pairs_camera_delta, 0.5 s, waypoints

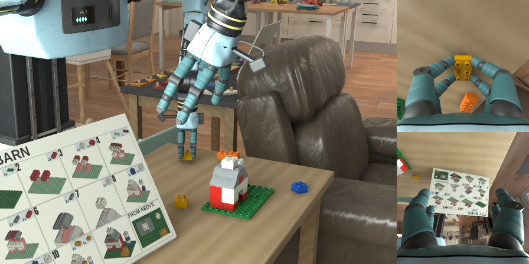R -11 -51 970, -36 82 44, -43 27 -86, 112, tips 19 -66 131, 19 66 131, -19 66 131, -19 -66 131. L -33 61 1787, -1 95 31, 2 -31 95, 25, tips 19 20 129, 19 -21 130, -19 -20 131, -19 20 130. Base. Camera 626, 1 -95 -30

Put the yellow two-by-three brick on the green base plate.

R: position x=+0 y=+0 z=+0 middle middle_x=+0 middle_y=+0 middle_z=+0 ring ring_x=+0 ring_y=+0 ring_z=+0 | L: position x=+53 y=-37 z=-84 rotation rx=+0.0 ry=-12.3 rz=-3.9 grip=-15 thumb thumb_x=+0 thumb_y=-26 thumb_z=-13 index index_x=+0 index_y=+42 index_z=-27 middle middle_x=+0 middle_y=+43 middle_z=-28 ring ring_x=+0 ring_y=-42 ring_z=-28 | base forward=+0 left=+0 turn_left=+0.0
